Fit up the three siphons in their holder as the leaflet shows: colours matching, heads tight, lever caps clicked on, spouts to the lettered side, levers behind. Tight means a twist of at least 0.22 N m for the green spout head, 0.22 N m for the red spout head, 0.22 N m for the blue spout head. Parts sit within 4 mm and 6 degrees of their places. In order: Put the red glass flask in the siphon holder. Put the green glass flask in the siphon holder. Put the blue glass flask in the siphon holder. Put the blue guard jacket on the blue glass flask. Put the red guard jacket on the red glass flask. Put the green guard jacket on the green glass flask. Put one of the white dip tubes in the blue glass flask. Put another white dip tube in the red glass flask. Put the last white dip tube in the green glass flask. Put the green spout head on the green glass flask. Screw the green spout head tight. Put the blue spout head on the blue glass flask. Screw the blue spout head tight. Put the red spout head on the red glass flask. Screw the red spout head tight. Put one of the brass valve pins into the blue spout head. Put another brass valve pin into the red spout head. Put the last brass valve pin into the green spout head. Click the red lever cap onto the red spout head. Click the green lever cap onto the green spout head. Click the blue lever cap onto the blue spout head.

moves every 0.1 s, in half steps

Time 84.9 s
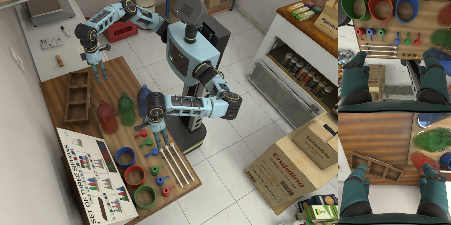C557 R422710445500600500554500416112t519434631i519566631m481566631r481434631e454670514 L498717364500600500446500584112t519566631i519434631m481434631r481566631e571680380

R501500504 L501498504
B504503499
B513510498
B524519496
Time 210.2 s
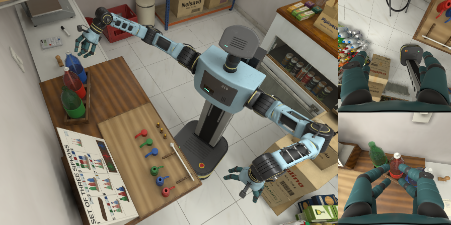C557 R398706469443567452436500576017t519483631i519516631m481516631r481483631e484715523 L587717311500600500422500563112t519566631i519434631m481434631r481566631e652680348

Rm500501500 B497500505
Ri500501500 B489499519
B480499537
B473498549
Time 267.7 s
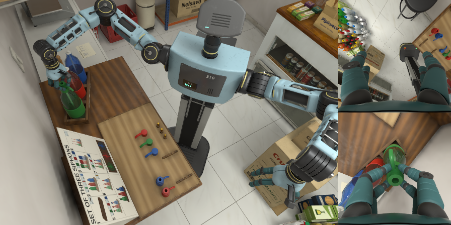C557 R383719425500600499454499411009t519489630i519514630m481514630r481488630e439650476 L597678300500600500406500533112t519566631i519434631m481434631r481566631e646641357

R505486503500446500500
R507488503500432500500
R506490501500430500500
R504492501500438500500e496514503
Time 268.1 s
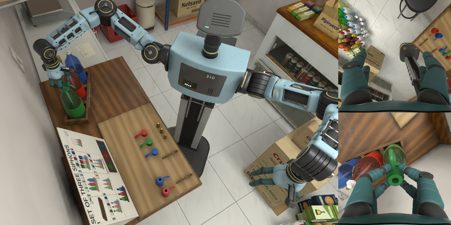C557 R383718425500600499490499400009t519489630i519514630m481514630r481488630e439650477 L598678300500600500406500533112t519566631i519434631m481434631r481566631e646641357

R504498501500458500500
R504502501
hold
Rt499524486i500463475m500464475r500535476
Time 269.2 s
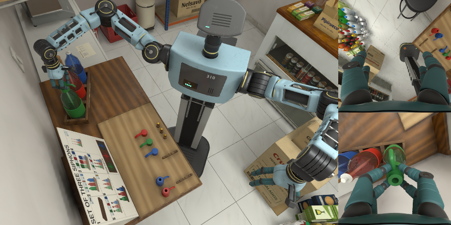C557 R383719425500600499504499400011t519488630i519515630m481514630r481487630e439652477 L598678300500600500406500533112t519566631i519434631m481434631r481566631e646641357

R504494499t500496500i500504500m500505500r500496500
R502490500t500492500i500506500m500507500r500494500
R504482499t500496500i500502500m500503500r500498500
R508462499t499492500i500505500m500505500r500493500
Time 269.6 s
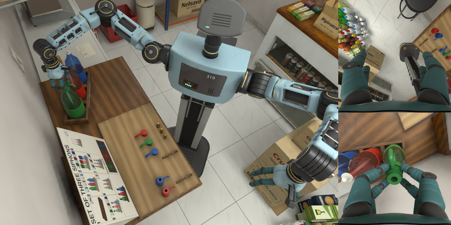C557 R383717425500600499504499400023t519481630i519520631m481520631r481481630e439652477 L598679300500600500406500533112t519566631i519434631m481434631r481566631e646641357

R517442491502496500500r500495501
R546442469502488500500t499496501m500504501
R576456444500480500500
R600484426500472500500m500501500
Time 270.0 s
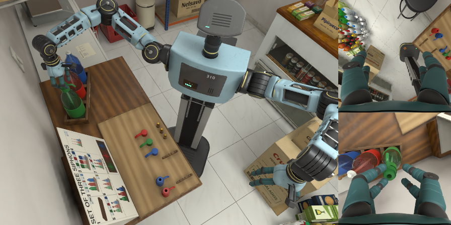C557 R388709420500600500509500400032t518476631i519524631m481524631r481477631e440649477 L598678300500600500406500533112t519566631i519434631m481434631r481566631e646641357

R611508419500466500500e495504497
R615530418500462500500e486516490
R615542418500456498500
R613550418500452498500
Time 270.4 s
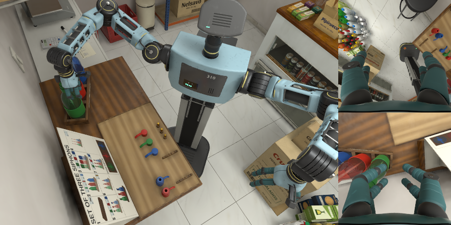C557 R404711409499600501526501403032t518476631i519524631m481524631r481477631e439651476 L598679300500600500406500533112t519566631i519434631m481434631r481566631e646641357

R611554419498446498500
R611558419498438498500
R609560421498432498500
R609562421498428498500
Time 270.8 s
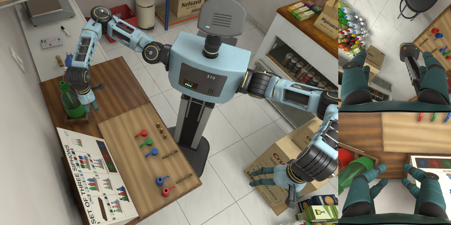C557 R424721394499600501558501419032t518476631i519524631m481524631r481477631e433658469 L598679300500600500406500533112t519566631i519434631m481434631r481566631e646641357

R607562421498424498500
R607562421498420498500
R607562421498416498500
R608564423498416498500e494628396
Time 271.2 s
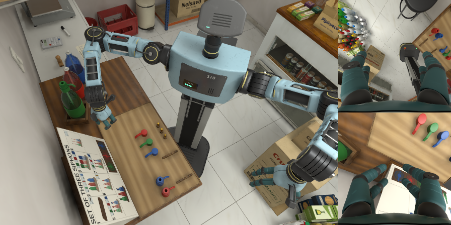C557 R441732380500600500588500452032t518476631i519524631m481524631r481477631e427676456 L598679300500600500406500533112t519566631i519434631m481434631r481566631e646641357

R608564423498416500500e508620392
R608562423498418500500e521608388
R607560421498420500500e531596386
R609560421498424500500
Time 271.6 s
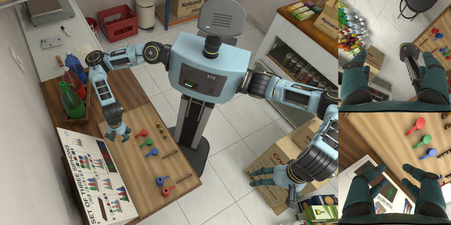C557 R458742367500600500600500496032t518476631i519524631m481524631r481477631e429694438 L598679300500600500406500533112t519566631i519434631m481434631r481566631e646641357

R607560421498428500500
R607560421498432500500
R607558421498438500500
R609556421498444500500
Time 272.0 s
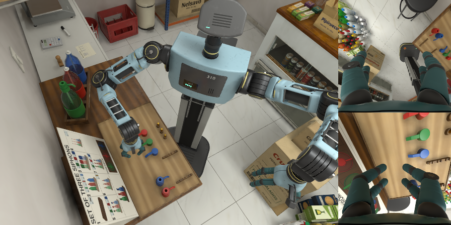C557 R475752354500600501594499535032t518476631i519524631m481524631r481477631e437705420 L598679300500600500406500533112t519566631i519434631m481434631r481566631e646641357

R609552421498450500500
R609548421498458500500
R607542421498462500500
R600534426496468501500
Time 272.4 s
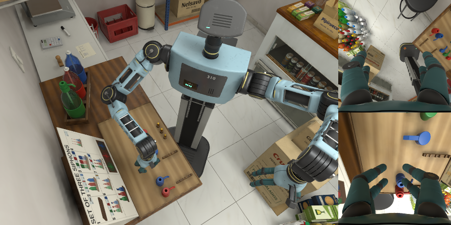C557 R493761340500600501581499558032t518476631i519524631m481524631r481477631e451710404 L598679300500600500406500533112t519566631i519434631m481434631r481566631e646641357

R587524434496474501500
R569516449496482501500
R549510464498488498500
R527504480
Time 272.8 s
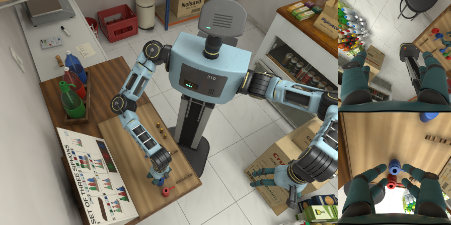C557 R505764331499600501573500568032t518476631i519524631m481524631r481477631e462710393 L599679300500600500406500533112t519566631i519434631m481434631r481566631e646641357

hold
hold
hold
hold
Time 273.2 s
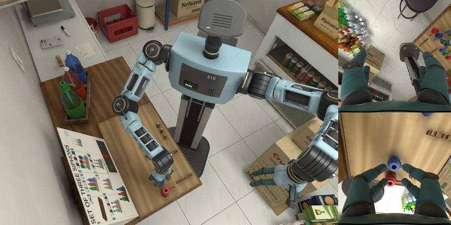C557 R508764329500600500572500569032t518476631i519524631m481524631r481477631e464710392 L598679300500600500406500533112t519566631i519434631m481434631r481566631e646641357

hold
hold
hold
R496500503
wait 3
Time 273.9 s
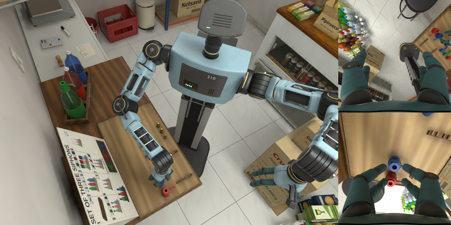C557 R507765329500600500572500569032t518476631i519524631m481524631r481477631e463710392 L598679300500600500406500533112t519566631i519434631m481434631r481566631e646641357

R497516505
R497534505
R497554505
R498562502
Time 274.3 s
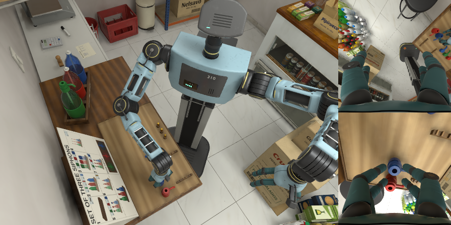C557 R507770329500600500572500569032t518476631i519524631m481524631r481477631e464711393 L599679300500600500406500533112t519566631i519434631m481434631r481566631e646641357

R498558502
R499548504t500506500i500496501m500496501r500505500
R499530504
R498516502t500506500i500496500m500495500r500505500
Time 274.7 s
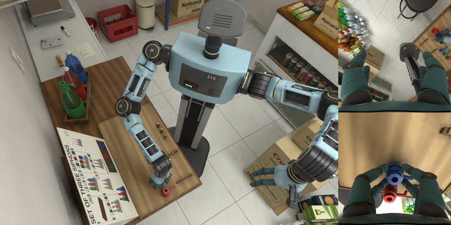C557 R507778330500600500572500569024t518481631i519521631m481521632r481480631e466714394 L599679300500600500406500533112t519566631i519434631m481434631r481566631e646641357

Rt500506500i500494500m500494500r500505500
Rt500506500i500494500m500494500r500505500
Rt500506500i500495500m500494500r500505500
Rt500500499i500495500m500499500r500505500
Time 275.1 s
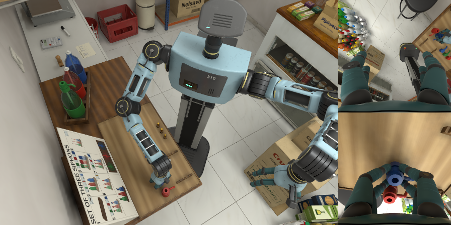C557 R507778329500600500572500569014t518486632i519516632m481517632r481486631e466714394 L599679300500600500406500533112t519566631i519434631m481434631r481566631e646641357

Ri500494500m500500499r500505500
Rt500504499i500498499m500496499r500502499
Rt500515495i500483492m500479492r500517492
Rt500525488i500468480m500465480r500532480
Rt500529482i500459470m500458469r500540470
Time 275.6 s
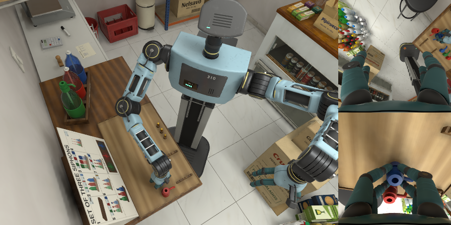C557 R507778329500600500572500569009t519489631i519514631m481514631r481488631e466714394 L599679300500600500406500533112t519566631i519434631m481434631r481566631e646641357

Rm500460470
Rm500460470r500539471
hold
R495490505500498500500
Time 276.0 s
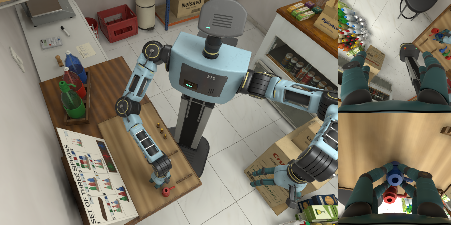C557 R507778329500600500572500569008t520490630i519513631m481512631r481489630e466714394 L599679300500600500406500533112t519566631i519434631m481434631r481566631e646641357

R485474506
R459460512500494500500
R424452522500488500500
R396446536500482500500
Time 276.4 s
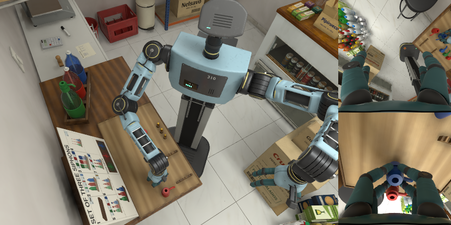C557 R502773331500600500570500571007t520490630i519514631m481512631r481489630e461712396 L599679300500600501406500533112t519566631i519434631m481434631r481566631e646641357

R384442550500480500500
R382436562500478500500
R385434570500476500500
R388430576502472500500
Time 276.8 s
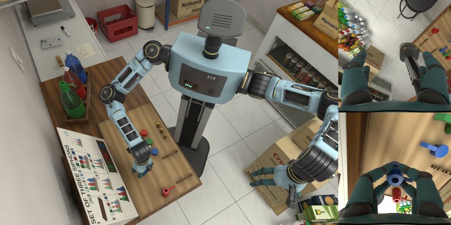C557 R483764339500600499561501579007t520490630i519514631m481512631r481489630e445707407 L598679300500600501406500533112t519566631i519434631m481434631r481566631e646641357

R393428581502470500500
R395426585502466502500
R400428588502464502500
R402428590502460502500
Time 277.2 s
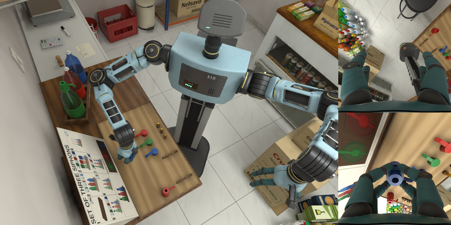C557 R466752352500600499546501589007t521490630i519514631m481512631r481489630e433698422 L598679300500600501406500533112t519566631i519434631m481434631r481566631e646641357

R405428591502458500500
R405428593502454500500
R409428595502452500500
R411428594502450500500
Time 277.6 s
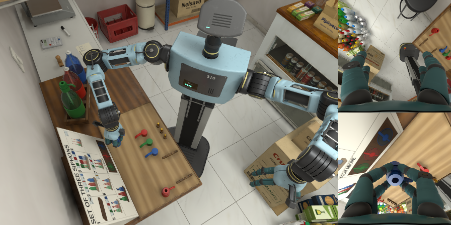C557 R453742365500600499526501596007t521490630i519514631m481512631r481489630e427687440 L598679300500600501406500533112t519566631i519434631m481434631r481566631e646641357

R415430594502448500500
R419434591502448500500
R423438591502448500500
R424440588502448500500
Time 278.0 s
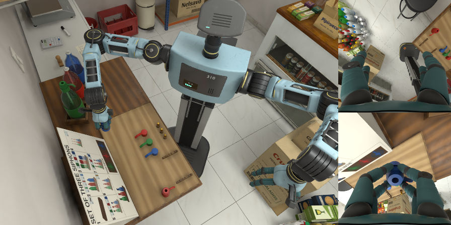C557 R437730381500600499494501600007t521490630i519514631m481512631r481489630e427673458 L598679300500600500406500533112t519566631i519434631m481434631r481566631e646641357

R426440588502448502500
R429442590500448502500
R431444591500450500500
R431446593500450500500
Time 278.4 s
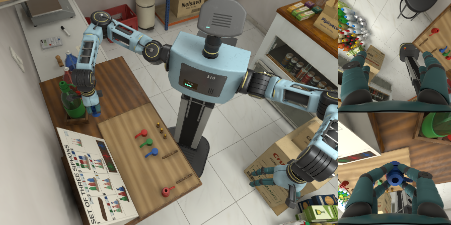C557 R425721396500600500466500594007t521490630i519514631m481512631r481489630e433661472 L598679300500600500406500533112t519566631i519434631m481434631r481566631e646641357

R431446593502448500500
R429448596502448500500
R430448600502448500500e545480554
R429448606500450502500e544488550
